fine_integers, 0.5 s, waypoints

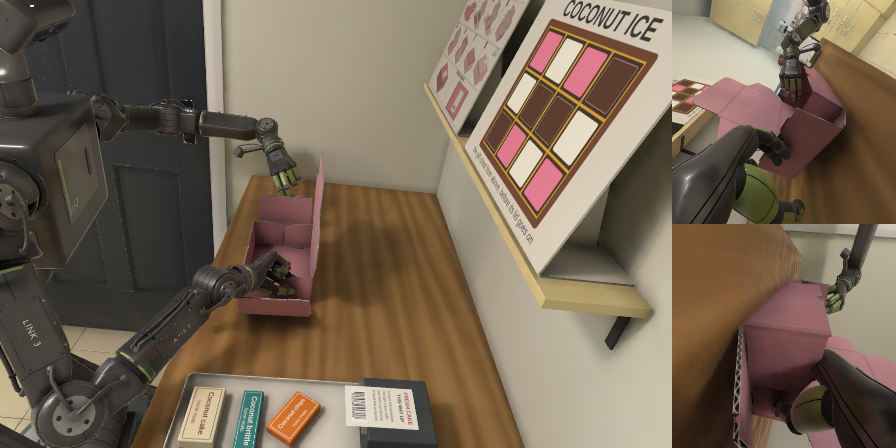R 515 -42 45, 84 8 -53, -3 99 11, 0, tips 15 41 124, 25 53 124, 6 52 126, -10 43 56, -22 42 51. L 521 315 85, 41 -34 -85, 2 93 -37, 51, tips 15 -14 125, 24 -80 125, 7 -79 125, -10 -41 66, -21 -39 60. Base. Camera 445 -849 706, 16 84 -51, 99 -13 10
51541,-4204,4515,314,21344,1317,0,1544,4080,12370,2453,5326,12445,602,5244,12587,-997,4324,5608,-2203,4155,5075,52107,31494,8483,-755,26761,-5141,5084,1491,-1371,12459,2395,-7992,12534,680,-7919,12505,-985,-4058,6569,-2147,-3885,5956,0,0,0

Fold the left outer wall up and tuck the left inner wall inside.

51686,-4374,3957,304,21218,1220,41,2351,6778,11072,2240,4624,12150,449,3150,11110,-1007,4346,5602,-2141,4168,5144,51950,25372,5629,-1284,26401,-11297,5106,1497,-1377,12461,2399,-7990,12536,579,-8018,12505,-987,-4057,6486,-2125,-3881,5964,16,-8,2
